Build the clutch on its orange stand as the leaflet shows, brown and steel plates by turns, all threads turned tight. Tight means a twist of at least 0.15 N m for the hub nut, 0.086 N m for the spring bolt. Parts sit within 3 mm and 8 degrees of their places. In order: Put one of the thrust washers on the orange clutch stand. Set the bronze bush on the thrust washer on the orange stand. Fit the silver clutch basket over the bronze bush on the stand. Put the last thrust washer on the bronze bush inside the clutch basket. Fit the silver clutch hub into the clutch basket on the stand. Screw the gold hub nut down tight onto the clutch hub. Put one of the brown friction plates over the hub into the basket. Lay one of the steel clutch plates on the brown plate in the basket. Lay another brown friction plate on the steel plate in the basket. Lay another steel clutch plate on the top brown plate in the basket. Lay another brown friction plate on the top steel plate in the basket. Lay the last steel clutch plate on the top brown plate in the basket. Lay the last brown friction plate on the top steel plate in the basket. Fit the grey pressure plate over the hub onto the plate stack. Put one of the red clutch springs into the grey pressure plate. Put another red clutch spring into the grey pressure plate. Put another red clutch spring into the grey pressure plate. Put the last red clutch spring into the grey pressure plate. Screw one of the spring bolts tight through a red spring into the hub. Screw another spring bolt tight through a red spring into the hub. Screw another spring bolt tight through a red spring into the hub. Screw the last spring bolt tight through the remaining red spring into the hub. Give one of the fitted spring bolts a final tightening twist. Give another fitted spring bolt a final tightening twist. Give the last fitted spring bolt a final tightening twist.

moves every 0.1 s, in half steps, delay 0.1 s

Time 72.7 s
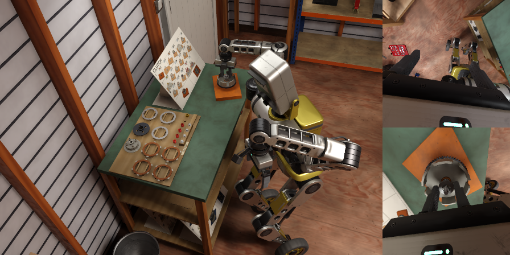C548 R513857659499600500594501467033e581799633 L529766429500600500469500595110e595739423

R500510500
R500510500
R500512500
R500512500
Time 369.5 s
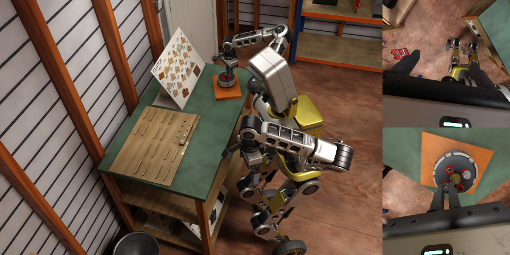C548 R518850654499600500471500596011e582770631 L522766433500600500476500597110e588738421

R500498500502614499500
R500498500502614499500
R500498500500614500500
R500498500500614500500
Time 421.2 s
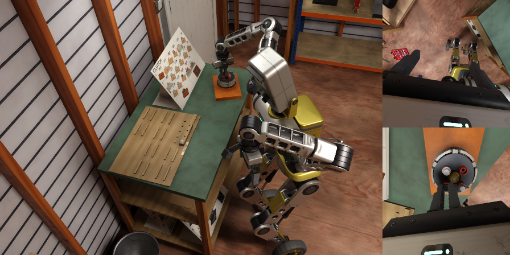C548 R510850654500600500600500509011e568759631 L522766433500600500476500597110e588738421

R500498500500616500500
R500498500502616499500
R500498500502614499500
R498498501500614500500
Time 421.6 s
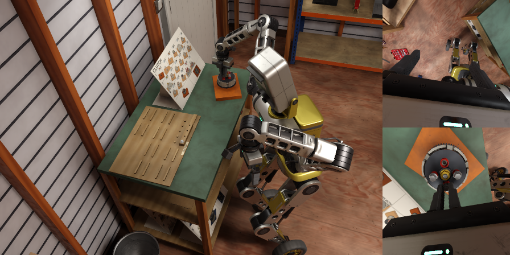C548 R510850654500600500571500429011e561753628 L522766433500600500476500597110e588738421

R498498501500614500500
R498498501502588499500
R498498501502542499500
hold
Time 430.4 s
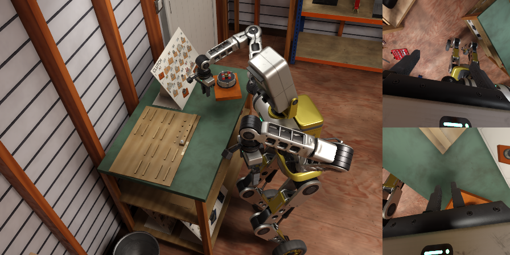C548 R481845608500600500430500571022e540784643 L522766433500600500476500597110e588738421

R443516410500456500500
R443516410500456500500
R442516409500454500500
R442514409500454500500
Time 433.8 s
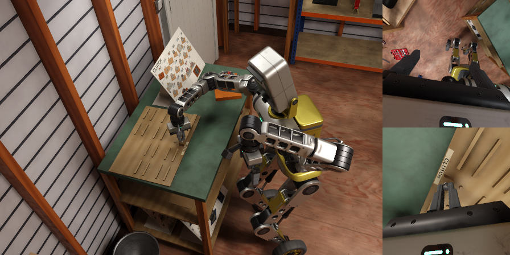C548 R449864556500600500406500465011e491821613 L522766433500600500476500597110e588738421

R527440542500494500500
R544452567500492500500
R553468580500492500500
R556480585499492498500
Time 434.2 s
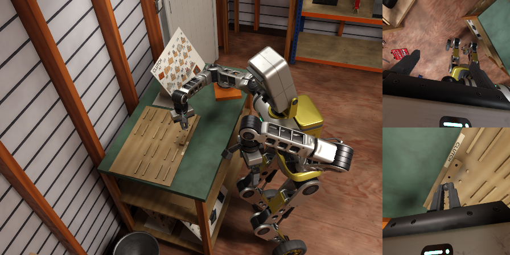C548 R458853569499600500408500460011e500814626 L522766433500600500476500597110e588738421

R556484585499492498500
R556484585500490500500
R557484587500490500500
R557484587502492499500
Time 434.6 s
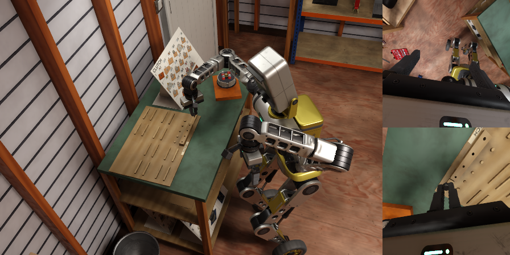C548 R470850588500600500412500453011e521801640 L522766433500600500476500597110e588738421

R555484586500492500500
R556484588499492498500e609430516
R558484589500492500500e608440502
R557484587500490500500e602444492
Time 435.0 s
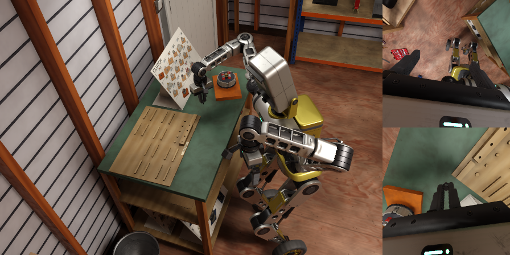C548 R483847608500600500415500448011e545786644 L522766433500600500476500597110e588738421

R556484588500490500500
R556484588500492500500
R557484587502492499500
R557484587502490499500
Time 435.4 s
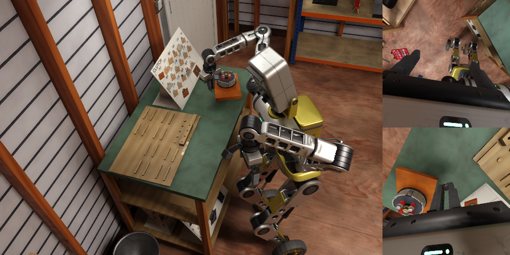C548 R495843627500600500418500442011e565777640 L522766433500600500476500597110e588738421

R555486586500490500500
R555486586500490500500
R556484585502490499500
R554486582502492499500
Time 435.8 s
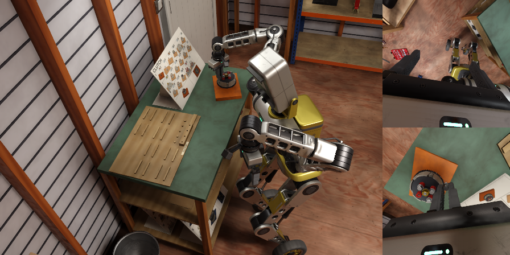C548 R507840646500600500423500436011e577775635 L522766433500600500476500597110e588738421

R549490573500492500500
R542496564500492500500
R531512549502494499500
R521528532502496499500
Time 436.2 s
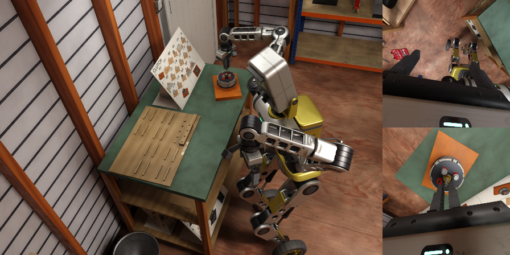C548 R516840661500600500426500432011e582776633 L522766433500600500476500597110e588738421

R510530517
R504524507
R501514502
hold
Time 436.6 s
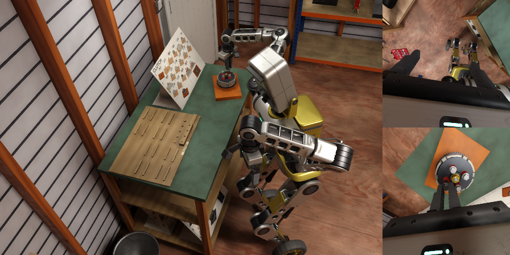C548 R518845663501600500427500432011e582778634 L522766433500600500476500597110e588738421

hold
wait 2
R498502501
R498506504
R499510503
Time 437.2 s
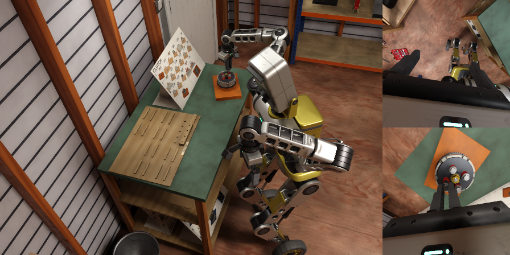C548 R517846663501600500427500432011e582778634 L522766433500600500476500597110e588738421

R500510500
R500510500
R500512500
R500512500
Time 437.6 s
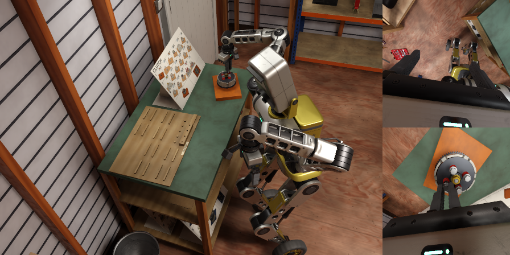C548 R517848663501600500427500432011e581779634 L522766433500600500476500597110e588738421

R500510500
R500508500
R500506500
hold
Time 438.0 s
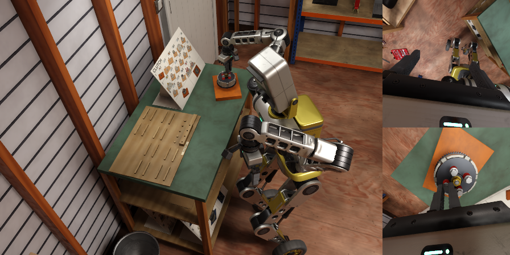C548 R517850663500600500427500432011e581779634 L522766433500600500476500597110e588738421

hold
R500502500500522500500
R500502500500550500500
R500502500500580500500
R500502500500604500500e499490498
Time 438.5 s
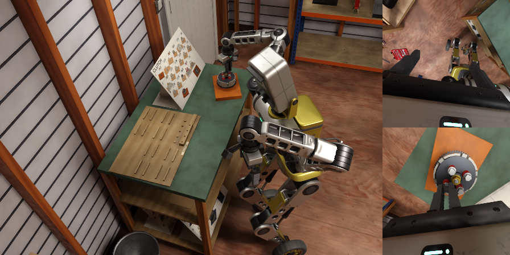C548 R517850663500600500412500452011e581778634 L522766433500600500476500597110e588738421

R500502500502614499500
R500502500502616499500
R500502500500616500500
R500502500500616500500
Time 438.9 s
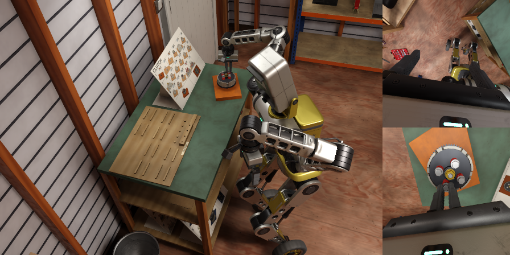C548 R518850663500600500407500536011e580774633 L522766433500600500476500597110e588738421

R500502500502614499500
R500502500502614499500
R500500500500616500500
R500500500500616500500
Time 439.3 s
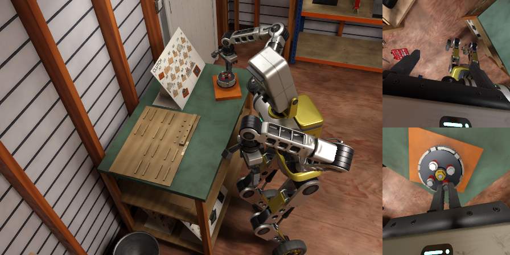C548 R518850663500600500468500595011e577768632 L522766433500600500476500597110e588738421

R500500500502614499500
R500500500502614499500
R498500501500616500500
R498500501500616500500
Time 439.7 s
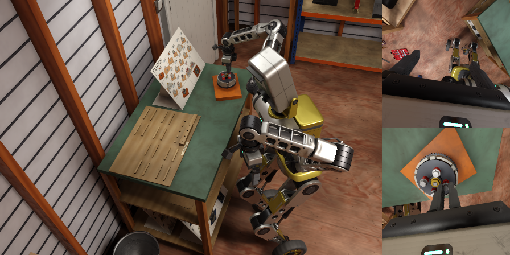C548 R518850663500600500552500585011e573763631 L522766433500600500476500597110e588738421

R498500501502614499500
R498500501502614499500
R498498501501616502500
R498498501501616502500e464466486
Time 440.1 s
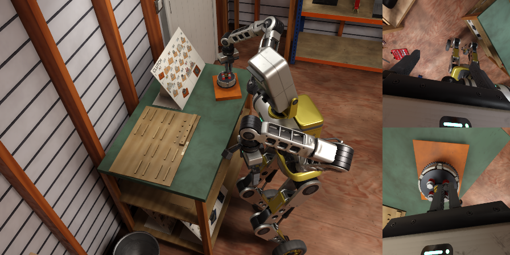C548 R518850663500600500599500515011e568756629 L522766433500600500476500597110e588738421

R498498501502614499500
R497498502502614499500
R497498502502616499500
R497498502501616502500e473484490
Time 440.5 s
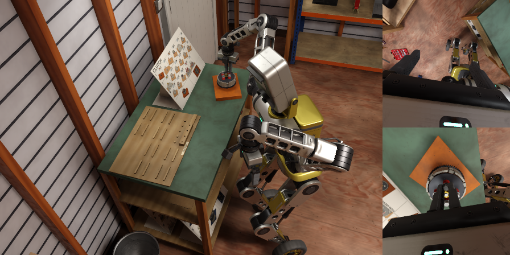C548 R517850663500600500574499433011e559749626 L522766433500600500476500597110e588738421

R498498504501614502500e491494496
R498498504501606502500
R498496504503566501500
R497496502502522499500
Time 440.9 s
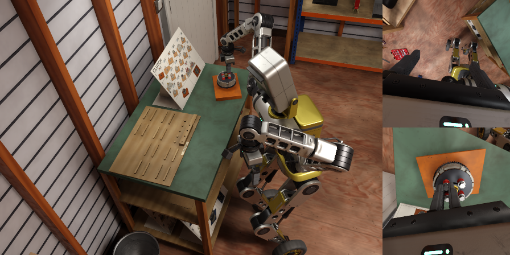C548 R517850663500600500504500400011e555747624 L522766433500600500476500597110e588738421

hold
R498496501501500502500
hold
hold
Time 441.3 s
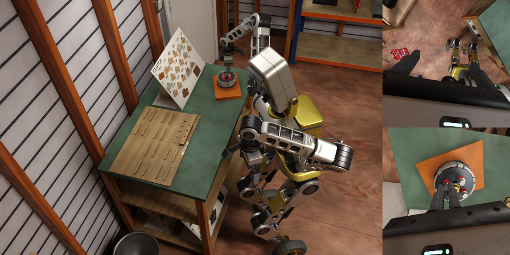C548 R517850663500600500499500400011e554747624 L522766433500600500476500597110e588738421

R500500500500500500500
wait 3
R500500500500500500510
R500500500500500500507
hold
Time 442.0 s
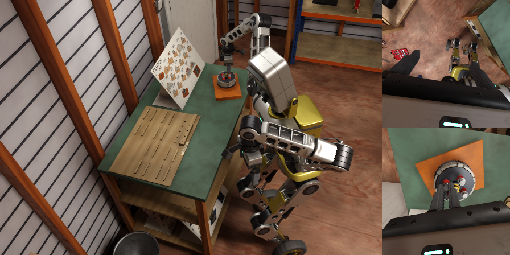C548 R517850663500600500498500400019e554747624 L522766433500600500476500597110e588738421

hold
R500500500500496500500
R500500500500458500500e533516509
R500498500500412500500
R500498500498390501500
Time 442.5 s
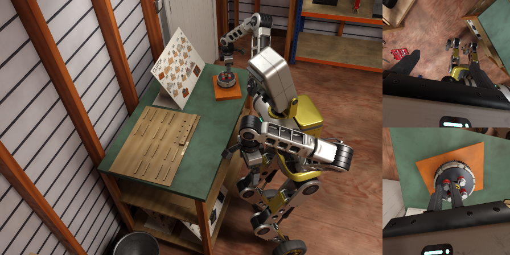C548 R517850663500600500521500402018e560750626 L522766433500600500476500597110e588738421

R500500500500386500500
R500502500500386500500
R502500499499386498500
R502500499499386498500
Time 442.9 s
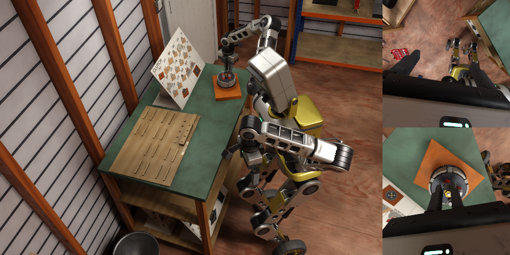C548 R517850663500600500588500453018e569757629 L522766433500600500476500597110e588738421

R500500500500386500500
R500500500500386500500
R500500500500386500500
R500502500500386500500
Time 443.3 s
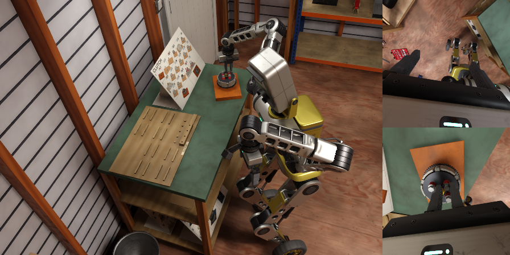C548 R517850663500600500593500537018e575764631 L522766433500600500476500597110e588738421

R500502500499386498500
R500500500499386498500
R500500500498386501500
R500500500498386501500
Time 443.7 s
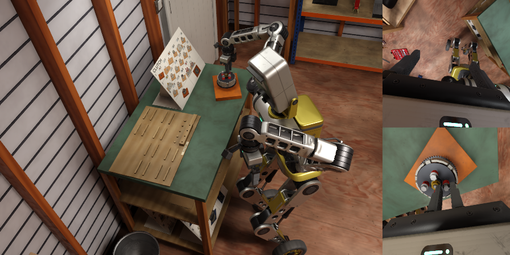C548 R517850663500600500531500595018e578771633 L522766433500600500476500597110e588738421

R500500500500386500500
R500500500500386500500
R499500498500386500500
R500500500500386500500
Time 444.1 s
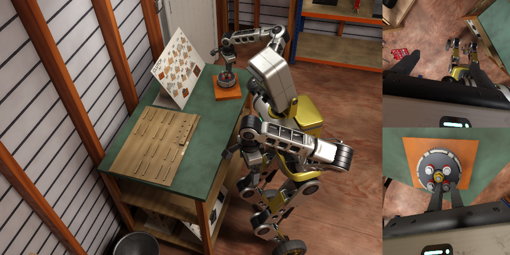C548 R517850663500600500448500585018e580775634 L522766433500600500476500597110e588738421

R502500499500386500500
R500500500500386500500
R500500500500384500500
R500500500500384500500
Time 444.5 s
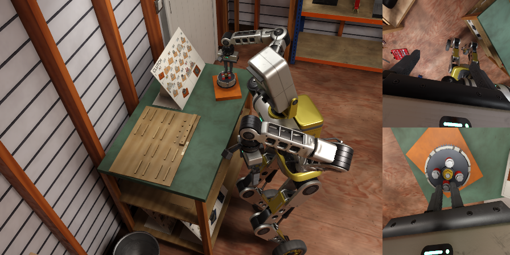C548 R517850663500600500401500515018e582779634 L522766433500600500476500597110e588738421

R500500500500388500500
R500500500498426501500
R500500500500472500500
R500500500500494500500
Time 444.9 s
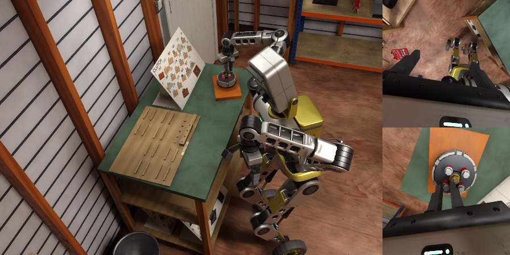C548 R517850663500600500413500451018e582781635 L522766433500600500476500597110e588738421

hold
hold
R500500500500502500489
hold
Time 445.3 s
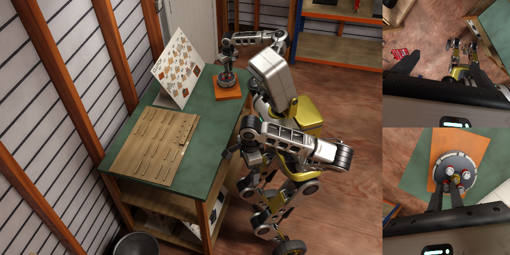C548 R517850663500600500413500450016e582781634 L522766433500600500476500597110e588738421

R500500500500500500500
hold
R500500500500502500496
R500500500500540500500
R500500500500586500500
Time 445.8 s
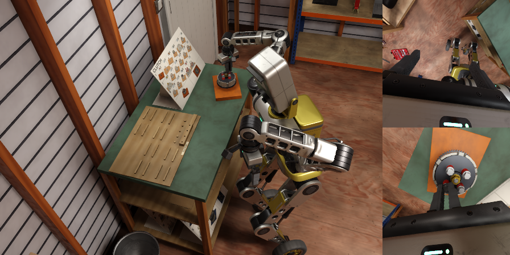C548 R518850663500600500411500455011e582781634 L522766433500600500476500597110e588738421

R500500500500608500500
R500500500502614499500
R500500500502614499500e495486499
R500500500500614500500
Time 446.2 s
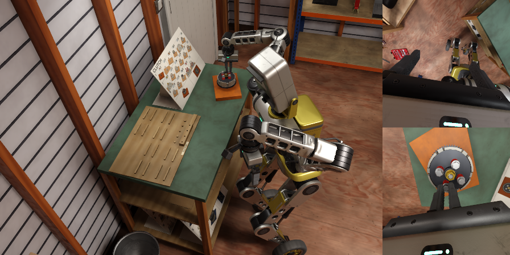C548 R518850663500600500406500534011e581777634 L522766433500600500476500597110e588738421

R500500500500614500500
R500500500500614500500
R500500500500614500500
R500500500500616500500
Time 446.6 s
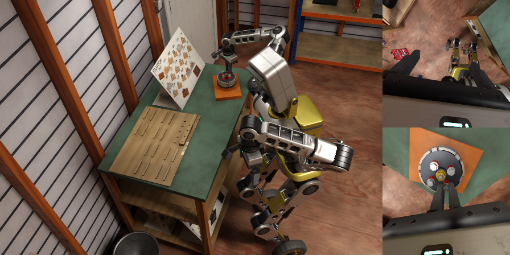C548 R517850663500600500465500594011e579773633 L522766433500600500476500597110e588738421

R500500500499616498500
R500500500499614498500
R500500500502614499500
R500500500502614499500
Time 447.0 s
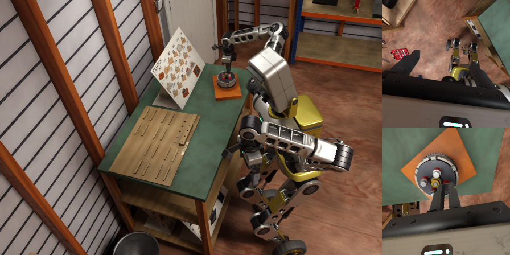C548 R517850663500600500549500587011e576767632 L522766433500600500476500597110e588738421

R500500500500614500500
R500500500500614500500
R500500500500614500500
R500500500500614500500
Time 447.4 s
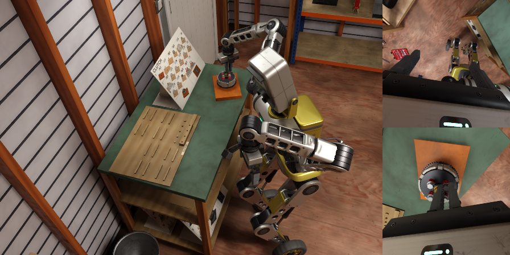C548 R518850663500600500598500519011e572761630 L522766433500600500476500597110e588738421

R500500500500614500500
R498500501500616500500
R498500501502616499500
R498500501502614499500
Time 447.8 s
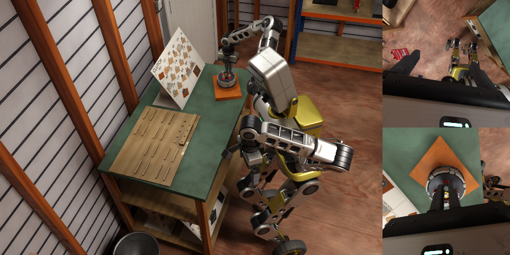C548 R518850663500600500577500436011e566754628 L522766433500600500476500597110e588738421

R498500501500614500500
R498500501500610500500
R498500501502574499500
R498500501503530501500
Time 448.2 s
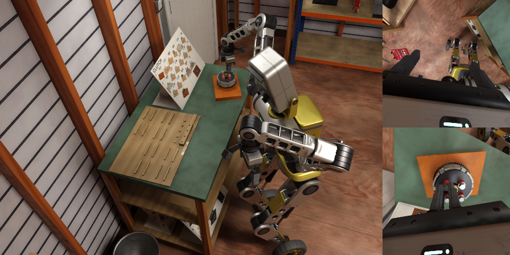C548 R518850663500600500506500400011e558749626 L522766433500600500476500597110e588738421

hold
hold
R498500501500498500510
R498500501500498500507
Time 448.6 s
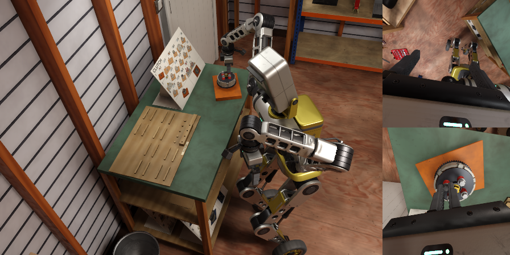C548 R518850663500600500499500400011e558749625 L522766433500600500476500597110e588738421

hold
hold
R500500500500480500500
R500500500500436500500
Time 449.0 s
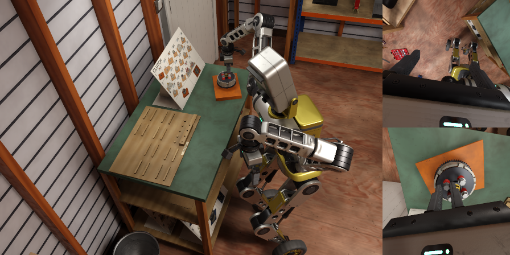C548 R517850663500600500501500400018e559749626 L522766433500600500476500597110e588738421

R500500500500400500500
R502500499499388498500
R502500499499386498500
R500500500498386501500
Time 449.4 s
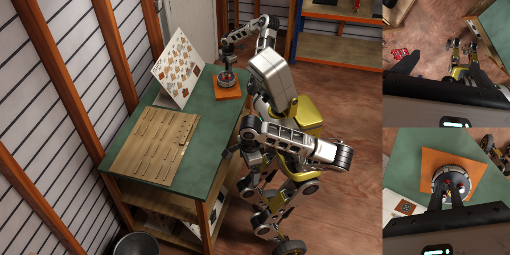C548 R517850663500600500568500427018e567756628 L522766433500600500476500597110e588738421

R500502500498386501500
R500502500500386500500
R500500500500386500500
R500500500500386500500
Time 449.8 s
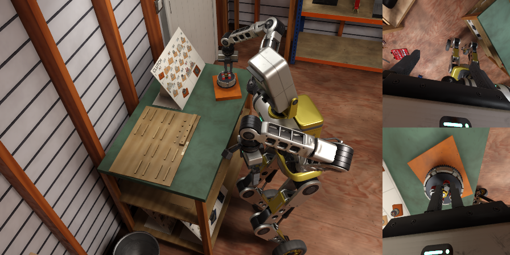C548 R517850663500600500600500505018e574763631 L522766433500600500476500597110e588738421

R500500500500386500500
R500500500500386500500
R502500499500386500500
R502500499500386500500
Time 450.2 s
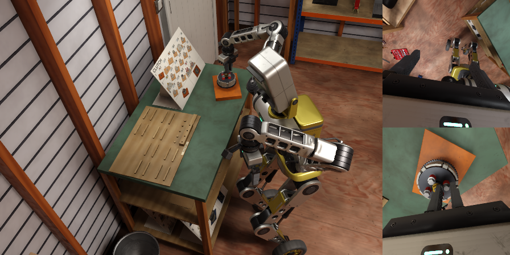C548 R517850663500600500560500580018e578769632 L522766433500600500476500597110e588738421

R500500500500386500500
R500502500500384500500
R500502500500384500500
R500500500500386500500
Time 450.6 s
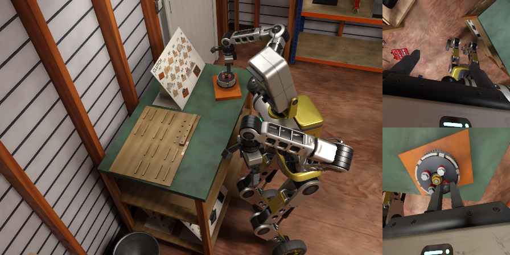C548 R518850663500600500477500597018e580774633 L522766433500600500476500597110e588738421

R500500500500386500500
R500500500500386500500
R500500500500386500500
R500500500500386500500
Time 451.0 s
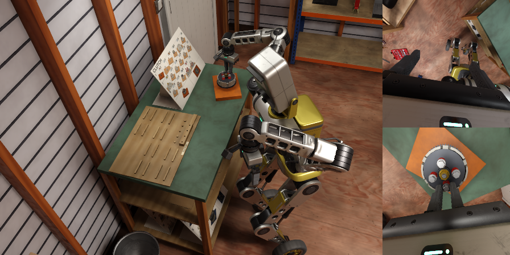C548 R518850663500600500411500545018e581778634 L522766433500600500476500597110e588738421

R500500500500386500500
R500500500500386500500
R500500500498402501500
R500500500500448500500
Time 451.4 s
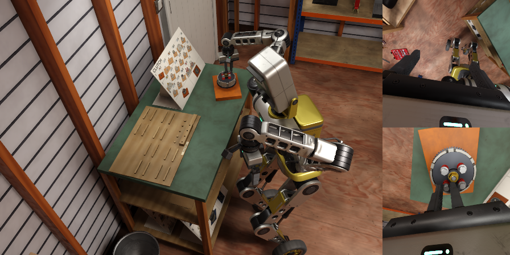C548 R517850663500600500407500463018e582782635 L522766433500600500476500597110e588738421

R500500500500486500500
hold
R500500500500500500500
R500500500500500500489
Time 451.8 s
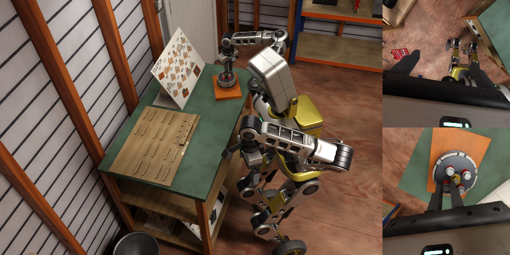C548 R518850663500600500413500450018e582782635 L522766433500600500476500597110e588738421

hold
hold
hold
R500500500500518500496
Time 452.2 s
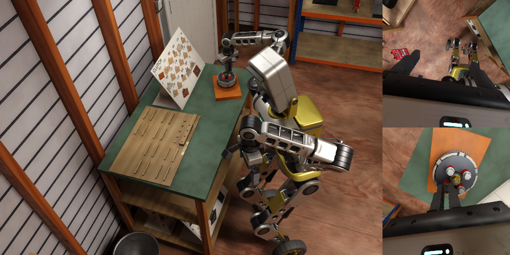C548 R518850663500600500413500450011e582782635 L522766433500600500476500597110e588738421

R500500500500562500500
R500500500500600500500
R500500500502614499500
R500500500502614499500e495486499
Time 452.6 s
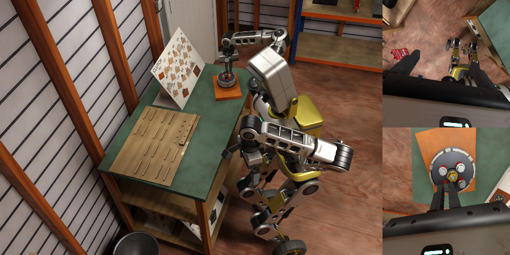C548 R518850663500600500401500512011e581779634 L522766433500600500476500597110e588738421

R500500500500614500500
R500500500500614500500
R500500500500614500500
R500500500500614500500
